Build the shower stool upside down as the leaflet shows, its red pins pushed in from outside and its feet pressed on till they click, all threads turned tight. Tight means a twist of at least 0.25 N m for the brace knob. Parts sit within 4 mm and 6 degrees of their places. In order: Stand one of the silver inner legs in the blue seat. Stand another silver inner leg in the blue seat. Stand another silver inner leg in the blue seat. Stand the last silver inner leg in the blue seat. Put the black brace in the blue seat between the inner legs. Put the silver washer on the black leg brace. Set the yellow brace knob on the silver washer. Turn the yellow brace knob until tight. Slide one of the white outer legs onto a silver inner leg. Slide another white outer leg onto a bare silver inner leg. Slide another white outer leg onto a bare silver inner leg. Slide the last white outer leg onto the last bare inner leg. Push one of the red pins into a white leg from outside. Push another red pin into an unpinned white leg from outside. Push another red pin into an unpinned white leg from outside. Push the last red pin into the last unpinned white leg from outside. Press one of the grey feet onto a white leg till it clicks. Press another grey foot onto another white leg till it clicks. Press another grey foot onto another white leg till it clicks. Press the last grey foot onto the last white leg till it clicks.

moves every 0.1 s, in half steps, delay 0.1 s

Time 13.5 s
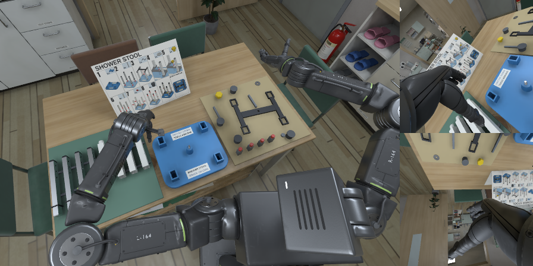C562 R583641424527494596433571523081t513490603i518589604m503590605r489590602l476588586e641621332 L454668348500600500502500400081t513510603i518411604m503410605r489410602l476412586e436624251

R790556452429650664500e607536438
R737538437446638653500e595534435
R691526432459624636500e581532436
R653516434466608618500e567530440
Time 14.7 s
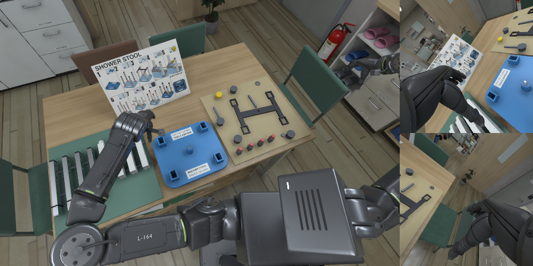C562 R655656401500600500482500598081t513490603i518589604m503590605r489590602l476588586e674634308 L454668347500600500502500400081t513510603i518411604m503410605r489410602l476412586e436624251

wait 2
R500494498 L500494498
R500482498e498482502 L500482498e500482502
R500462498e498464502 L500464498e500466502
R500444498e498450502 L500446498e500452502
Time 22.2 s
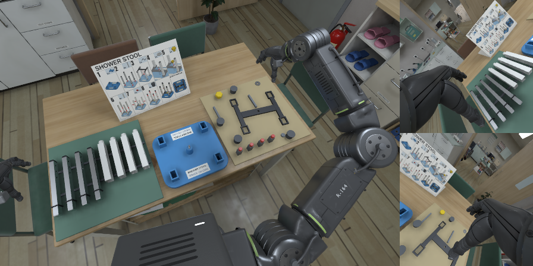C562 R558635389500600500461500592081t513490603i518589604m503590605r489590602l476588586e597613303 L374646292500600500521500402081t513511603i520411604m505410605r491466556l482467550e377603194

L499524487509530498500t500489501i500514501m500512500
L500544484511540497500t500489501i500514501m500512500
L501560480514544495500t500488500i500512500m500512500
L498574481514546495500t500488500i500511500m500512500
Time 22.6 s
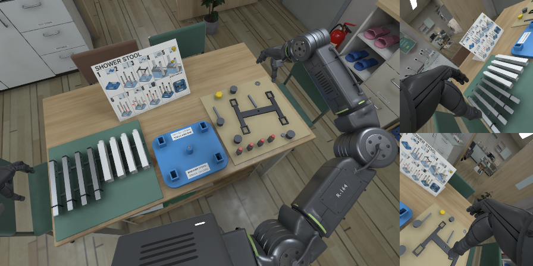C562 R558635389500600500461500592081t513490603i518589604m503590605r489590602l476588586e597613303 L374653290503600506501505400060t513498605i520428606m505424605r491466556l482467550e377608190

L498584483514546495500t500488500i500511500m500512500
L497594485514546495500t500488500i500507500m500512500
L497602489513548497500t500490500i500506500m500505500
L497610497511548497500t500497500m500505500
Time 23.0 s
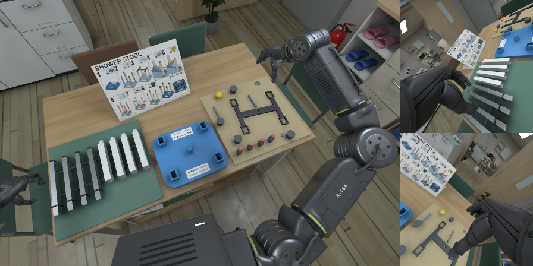C562 R558635389500600500461500592081t513490603i518589604m503590605r489590602l476588586e596613303 L374668288508599512474514405033t513484605i520439606m505438605r491466556l482467550e375617189

L497618505509548498500t500497500m500503500
L497622522506548499500t500498499i500503499
L498624541503548503500t501490498i500506499m500505499r500500498l501500498
L501616564499548506500t500498500i500501500m500502500r500500499l501500500
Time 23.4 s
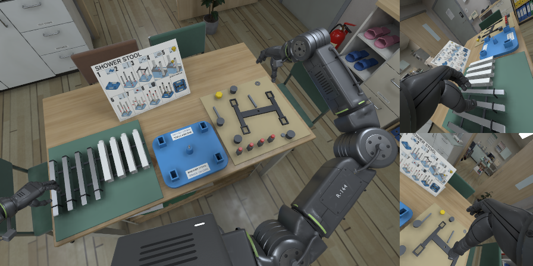C562 R558635389500600500461500592081t513490603i518589604m503590605r489590602l476588586e596613303 L373689292514598514448519417025t513479604i520443605m505441605r491466555l482467550e369627200

L506604584495546511500t500492499i500503500m500504499r500500499l500500499
L510584601492546515500t499504501i500497500m500498500r500500501l500500501
L516568611492546517500
L518550613491544518500
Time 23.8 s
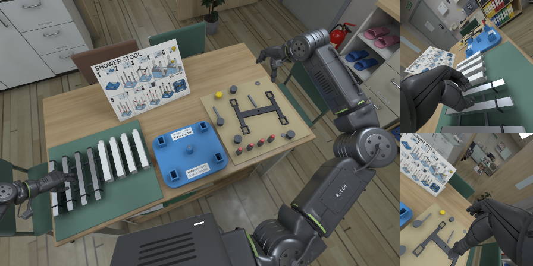C562 R558635389500600500461500592081t513490603i518589604m503590605r489590602l476588586e597613303 L374706308511599506426512434024t512478604i520443605m505442605r492466555l482467550e364640224

L520540612493544519500
L520532597494538517500
L518526580497534514500
L514522555498524510500e531514586
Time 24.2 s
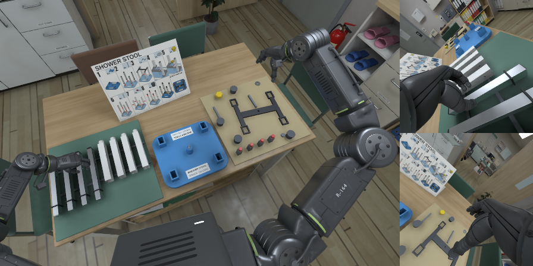C562 R558635389500600500461500592081t513490603i518589604m503590605r489590602l476588586e597613302 L377713325503600500411503454027t512480604i520441605m505441605r492466556l482467550e369648247

L508518535501516506500e524512561
L504514517501508504500
L502508507
L501504502500502502500
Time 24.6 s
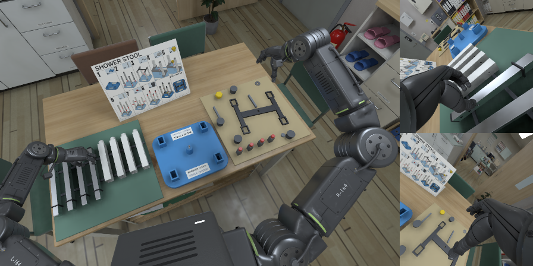C562 R558635389500600500461500592081t513490603i518589604m503590605r489590602l476588586e597613302 L378716330501600500408501461027t512480604i520441605m505441605r492466556l482467550e372650255

L500500500
hold
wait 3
L501496496
hold
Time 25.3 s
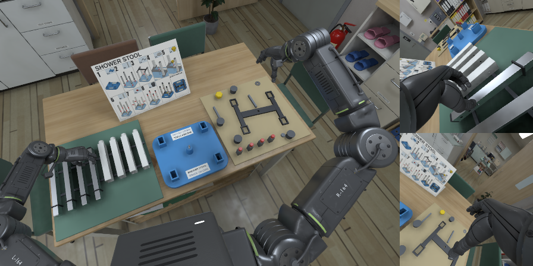C562 R558635389500600500461500592081t513490603i518589604m503590605r489590602l476588586e597613302 L378716330500600500408500462027t512480604i520441605m505441605r492466556l482467550e372650256

hold
hold
L500514498
L500528500
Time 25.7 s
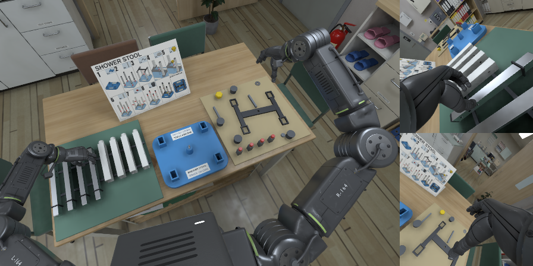C562 R558635389500600500461500592081t513490603i518589604m503590605r489590602l476588586e597613302 L378716330500600500408500462027t512480604i520441605m505441605r492466556l482467550e372650255

L500546500502500500500
L500552500t500496500i500501500m500502500
L500546500t500494500i500504500m500504500
L500534498m500504500
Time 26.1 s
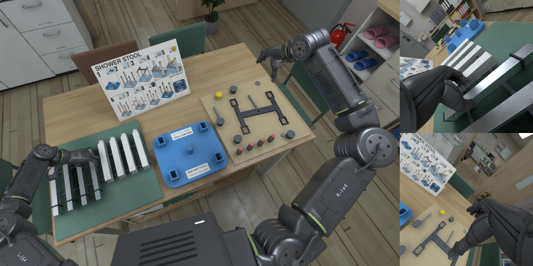C562 R558635389500600500461500592081t513490603i518589604m503590605r489590602l476588586e597613302 L378725330501600500408501462022t512477605i520443605m505443605r492466556l482467550e375654258

L500518498t500495500i500504500m500504500
L500510498t500496500i500502500m500504500
Lt501496499i500501500m500501500
Lt501489496i499504499m500504498r500500498l500500498
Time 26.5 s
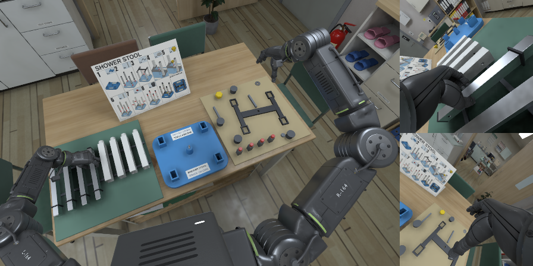C562 R558635389500600500461500592081t513490603i518589604m503590605r489590602l476588586e597613302 L378727330500600501408500462018t512475605i520445605m505445605r492466556l482467550e376656259

Lt502482494i499508498m500507497l501500498
Lt502482493i499508497m500508496r500500497
Li499509497m499509496l501500498
L500494498r500500498
L500466498m499509497r500500498l500500498
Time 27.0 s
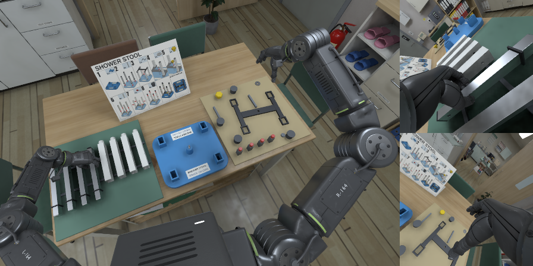C562 R558635389500600500461500592081t513490603i518589604m503590605r489590602l476588586e597613302 L378727330500600500408500462015t513473604i520446605m505446605r492466553l483467547e376656259

L504434499501500502500r500500498l500500498
L522408501510498509500e466448461
L546398505521498515500r500500498l500499498e462442444
L579406513528498521500e469446449
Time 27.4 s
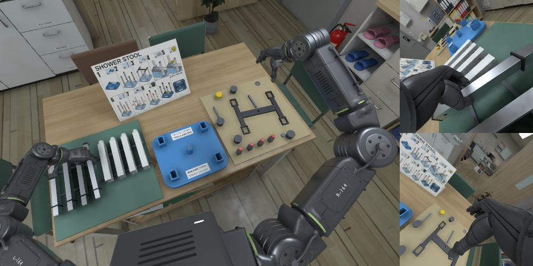C562 R558635389500600500461500592081t513490603i518589604m503590605r489590602l476588586e597613302 L381714331495600506408498461015t513473604i520446605m505446605r492466550l482467545e371648252

L605420523529498525500
L623434534531500526500t501483494r500499498l500499499
L628444539531500526500
L629448544533502524500
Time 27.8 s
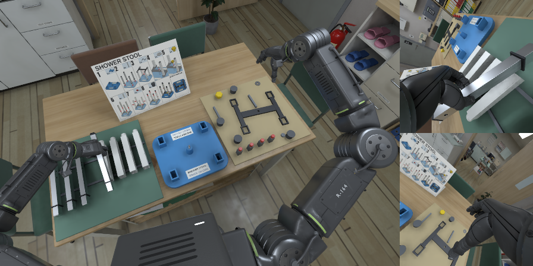C562 R558635389500600500461500592081t513490603i518589604m503590605r489590602l476588586e597613302 L399702337479595523409490459015t512473604i520446605m505446605r492466548l482466544e369642250

L627450545533504524500
L626452547536506523500e526490564
L624454549538506523500
L624456550539506524500
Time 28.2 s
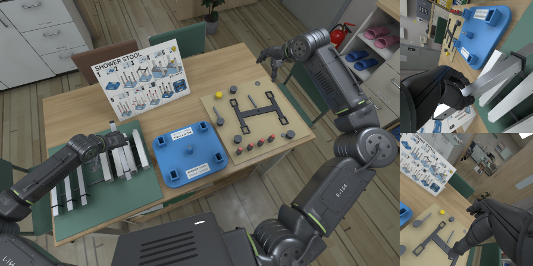C562 R558635389500600500461500592081t513490603i518589604m503590605r489590602l476588586e597613302 L420694346466584542410485459015t512473604i520446605m505446605r492466548l482465543e372640259

L624456550542506522500
L623456552542508522500
L623458552544508521500
L621460552545508519500
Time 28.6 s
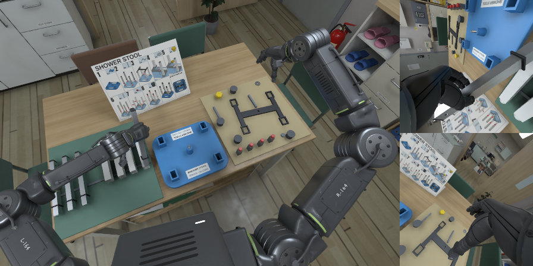C562 R558635389500600500461500592081t513490603i518589604m503590605r489590602l476588586e597613302 L442686356458566562411482459015t512473604i520446605m505446605r492466548l482465543e382644274

L621462552545508517500e582526577
L621462552545510517500
L621466552548510516500
L622470550546510513500
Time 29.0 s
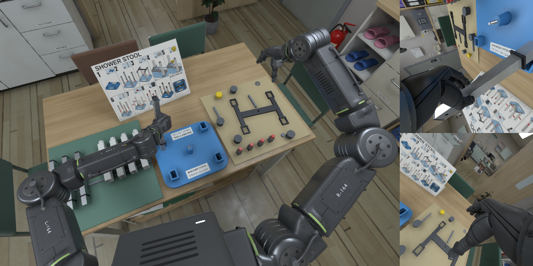C562 R558635389500600500461500592081t513490603i518589604m503590605r489590602l476588586e597613302 L460679365456546577410484459015t512473604i520446605m505446605r492466548l482465543e392647283

L625474547547508511500
L625478543545508509500e610536545
L628484541544508506500e616534538
L627496535541506502500e621540527
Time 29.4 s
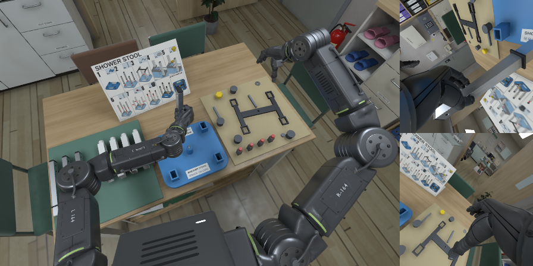C562 R558635389500600500461500592081t513490603i518589604m503590605r489590602l476588586e597613302 L485674375459518589409491460015t512473604i520446605m505446605r492466548l482465543e415654295

L621504529537506499500e619542517
L594516519529504499500
L566522510521502499500
L534522504
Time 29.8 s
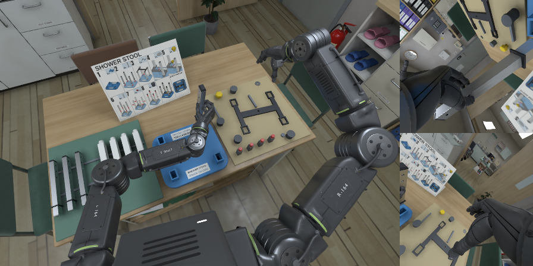C562 R558635389500600500461500592081t513490603i518589604m503590605r489590602l476588586e597613302 L504675380461502592408499461015t512473604i520446605m505446605r492466548l482465543e433661297

L512516501
L502506500502500500500
L499502498
hold
